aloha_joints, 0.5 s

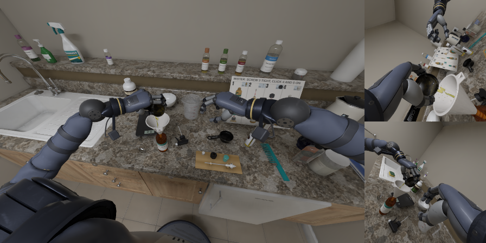R joints 84 42 -79 119 77 -29 13, 473 48 1219, 19 51 -84, 29 79 54, 30, tips 15 24 124, 24 69 125, 6 69 125, -10 41 66, -21 39 59. L joints -7 55 20 132 82 -43 -33, 478 263 1188, 67 -23 -71, -41 68 -60, 57, tips 15 -10 124, 24 -83 125, 6 -82 125, -11 -43 56, -22 -42 51. Torso joints 802. Base. Head 19 45. Camera 127 27 1516, 67 24 -71, 33 -94 0
[-0.125, 0.966, 0.354, 2.310, 1.437, -0.747, -0.579, 0.59, 0.015, -0.010, 0.124, 0.024, -0.083, 0.125, 0.006, -0.082, 0.125, -0.011, -0.043, 0.056, -0.022, -0.042, 0.051, 1.475, 0.736, -1.381, 2.072, 1.350, -0.507, 0.227, 0.31, 0.015, 0.024, 0.124, 0.024, 0.069, 0.125, 0.006, 0.069, 0.125, -0.010, 0.041, 0.066, -0.021, 0.039, 0.059, 0.802, 0.000, 0.000, 0.000, 0.338, 0.784]

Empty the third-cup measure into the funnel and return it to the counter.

[-0.211, 0.800, 0.411, 2.304, 1.649, -0.676, -1.096, 0.44, 0.016, -0.029, 0.122, 0.023, -0.075, 0.125, 0.006, -0.073, 0.123, -0.011, -0.043, 0.056, -0.022, -0.041, 0.052, 1.475, 0.736, -1.380, 2.073, 1.349, -0.507, 0.228, 0.31, 0.015, 0.024, 0.124, 0.024, 0.069, 0.125, 0.006, 0.069, 0.125, -0.010, 0.041, 0.066, -0.021, 0.039, 0.059, 0.802, 0.000, 0.000, 0.000, 0.336, 0.784]
